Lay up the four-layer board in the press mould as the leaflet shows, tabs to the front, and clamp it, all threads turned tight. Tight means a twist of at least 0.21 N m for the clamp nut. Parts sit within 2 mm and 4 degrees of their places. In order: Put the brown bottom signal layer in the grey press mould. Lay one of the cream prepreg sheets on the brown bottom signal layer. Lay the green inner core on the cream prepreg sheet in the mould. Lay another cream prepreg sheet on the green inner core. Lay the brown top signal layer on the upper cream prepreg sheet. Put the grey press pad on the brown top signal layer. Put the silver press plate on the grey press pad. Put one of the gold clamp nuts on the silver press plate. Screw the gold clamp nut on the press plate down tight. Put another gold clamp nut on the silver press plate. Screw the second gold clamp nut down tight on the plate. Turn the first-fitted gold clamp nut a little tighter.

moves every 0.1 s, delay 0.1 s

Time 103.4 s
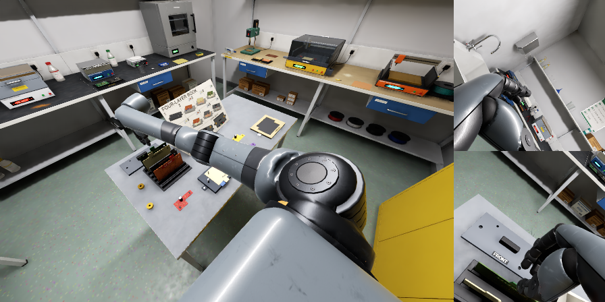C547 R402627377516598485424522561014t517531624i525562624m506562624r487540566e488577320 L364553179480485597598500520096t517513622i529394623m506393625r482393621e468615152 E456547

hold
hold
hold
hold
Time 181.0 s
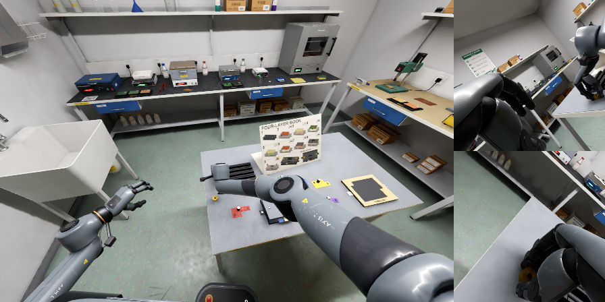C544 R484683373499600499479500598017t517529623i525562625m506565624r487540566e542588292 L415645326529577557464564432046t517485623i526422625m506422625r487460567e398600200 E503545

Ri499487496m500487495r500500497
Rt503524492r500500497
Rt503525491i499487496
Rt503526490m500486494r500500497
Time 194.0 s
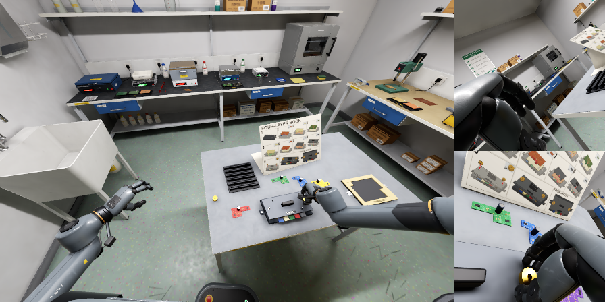C544 R596673337499600500516500599030t517523623i526570625m506569624r487540563e622558262 L415645326529577557464564432046t517485623i526422625m506422625r487460567e398600200 E503545

R500499499500473501500
R500500499500474501500r500500502
R501500499500474501500
R503500499500474500500r500500501
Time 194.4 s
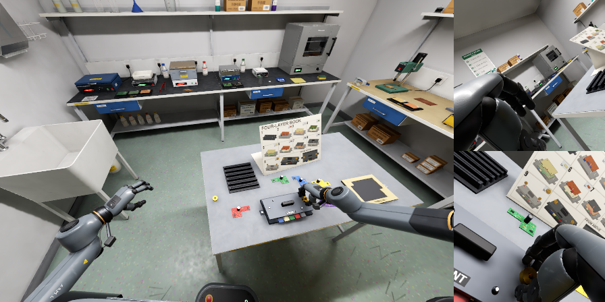C544 R596673337499600500474500597030t517523624i526570625m506570624r487540566e625567252 L415645326529577557464564432046t517485623i526422625m506422625r487460567e398600200 E503545

R502499500500471500500
R500499500500460501500
R500500500500452501500
R501500501500449501500
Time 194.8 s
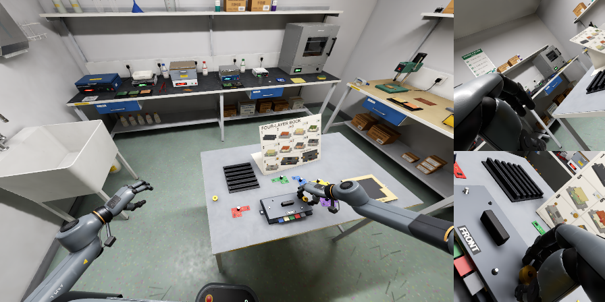C544 R597673337499600500428499569030t517523624i526570625m506570624r487540567e622577252 L415645326529577557464564432046t517485623i526422625m506422625r487460567e398600200 E503545

R501499501500450501500
R500500501499457500500
R500499501499468499500
R500498501499483499500
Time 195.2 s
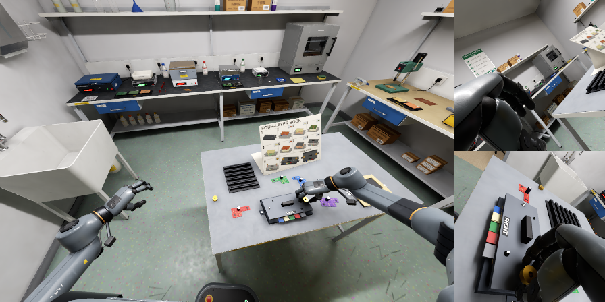C544 R597673337498600501400498507030t516523624i526570625m506570624r487540567e613582266 L414645326529577557464564432046t517485623i526422625m506422625r487460567e398600200 E503545

hold
hold
R500500500500500500500
hold
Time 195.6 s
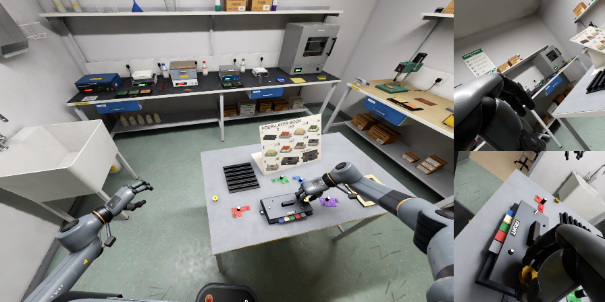C544 R597673337499600500400499498030t516523624i526570625m506570624r487540567e611583268 L415645326529577557464564432046t517485623i526422625m506422625r487460567e398600200 E503545

hold
R500500500t500504500i500496500m500496500
Rt500510500i499491500m500491500
Rt501504500i500498500m500498500
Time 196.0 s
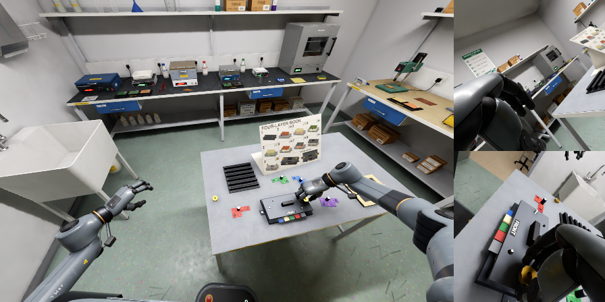C544 R597673337498600500400498498027t517525624i525568625m506568625r487540567e612583267 L415645326529577557464564432046t517485623i526422625m506422625r487460567e398600200 E503545

Rt502514496i500495498m500495497r500500498
Rt503525491i499490496m500490495r500500497
R500500500501502500500t503532486i499485495m500485493
R499499500501515500500t503529487r500500497
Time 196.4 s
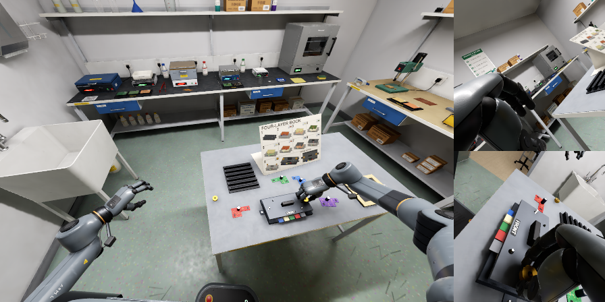C544 R597673337498600500400499498018t517530623i525564624m506565624r487540564e612582267 L414645326529577557464564432046t517485623i526422625m506422625r487460567e398600200 E503545

R499499500500530500500t503530487i499485495m500484493r500500497
R498500500500542500500e523487467
R499500501500550500500r500500497
R499500501501553500500
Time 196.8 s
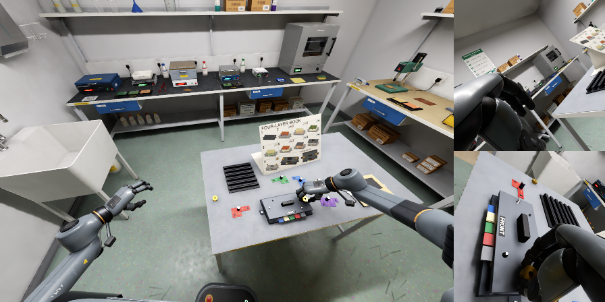C544 R597673337499600500412499547017t517531623i525563624m506565624r487540561e621577254 L415644326529577557464564432046t517485623i526422625m506422625r487460567e398600200 E503545

R500500501501551500500
R500500501501540500500r500501498
R500500502500529499500
R500500502500524500500
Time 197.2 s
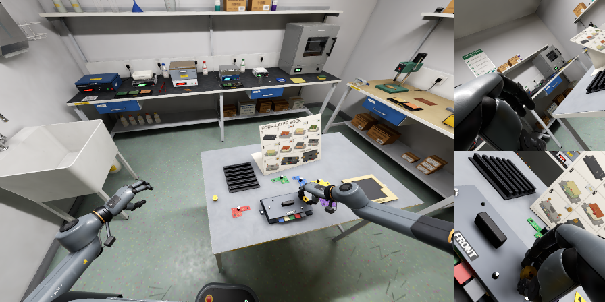C544 R597673337499600500461499592017t516531623i525563624m506566624r487541559e625568251 L415644326529577557464564432046t517485623i526422625m506422625r487460567e398600200 E503545

R500499502501523501500r500501498
R500499502500525500500e494474525 L501500501
R501500502500527499500
R501500503500535499500 L499500500
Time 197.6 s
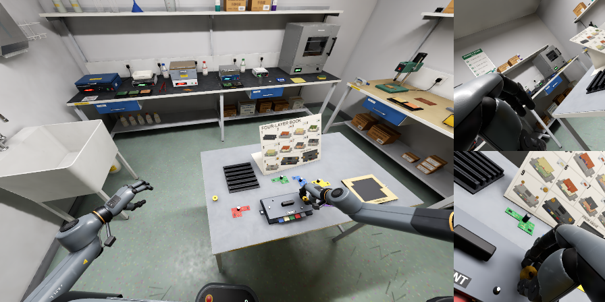C544 R596673337498600500498500600017t516531623i525563624m506565624r487542557e623558260 L415645326529577557464564432046t517485623i526422625m506422625r487460567e398600200 E503545

R501499503500546499500e488496525
R502500502500552499500
R502500502499554499500e484508526
R502500501499554499500
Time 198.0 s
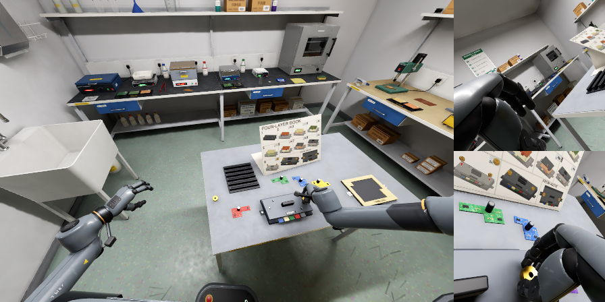C544 R596674337498600501563501577017t517531623i525562624m506565624r487542556e617560270 L415645326529577557464564432046t517485623i526422625m506422625r487460567e398600200 E503545

R503500500499554499500e480514525 L501500500
R503500499500554499500
R503500499500554499500e478516521
R502500498499548500500
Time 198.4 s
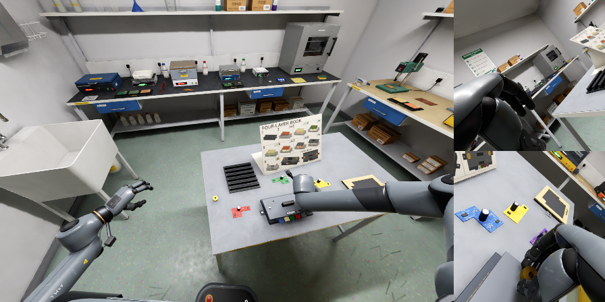C544 R597674337499600501600501506017t517531623i525562624m506565624r487542556e609566280 L415645326529577557464564432046t517485623i526422625m506422625r487460567e399600200 E503545

R501500498499539500500
R501500498499525500500
R500500497499510500500
R500500497
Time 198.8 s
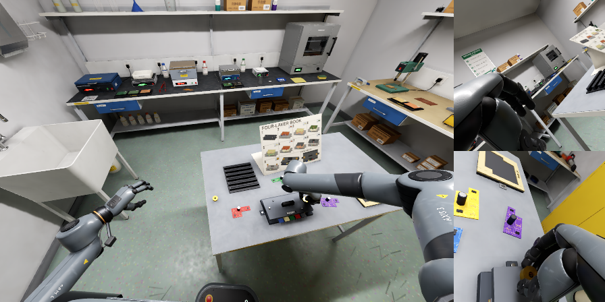C544 R597674337499600500590501457017t517531623i525562624m506565624r487542556e604570283 L415645326529577557464564432046t517485623i526422625m506422625r487460567e398600200 E503545

hold
R499500498t502528489i499488496m500486494r500501500 L499499498
R500500499t501513496i500495498m500493498
R501501500t500499500i500501500m500499500r500499500 L500499499
